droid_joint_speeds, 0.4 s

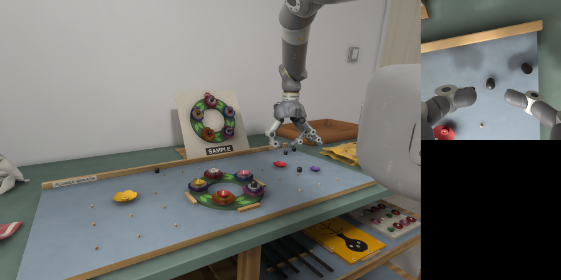R joints 20 76 -37 56 24 70 38, 635 -431 52, 0 0 -100, -40 -92 0, 36, tips 0 -31 157, 30 125 157, 0 28 160, -30 125 157. Torso joints 811. Base. Camera 79 352 327, 77 -58 -27, -60 -80 0

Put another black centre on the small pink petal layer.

[0.03, 0.12, 0.03, -0.08, 0.04, -0.07, 0.03, 0.85, 0.000, 0.019, 0.001, 0.000, 0.000, 0.000, 0.000, -0.015, 0.000, 0.000, 0.000, 0.000, 0.000, 0.000, 0.000, 0.000]
